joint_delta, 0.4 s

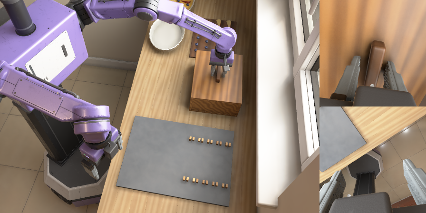R joints 154 4 11 75 21 -96 39, 553 -207 399, 0 0 -100, 0 -100 0, 94. L joints 115 10 -27 60 43 -69 100, 593 469 119, 0 0 -100, 91 42 0, 40. Torso joints 811. Base. Camera 885 -426 1205, -31 46 -83, 83 55 -1

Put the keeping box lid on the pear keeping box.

R501500500501500500500500 L524496495511498486506500 B500500500
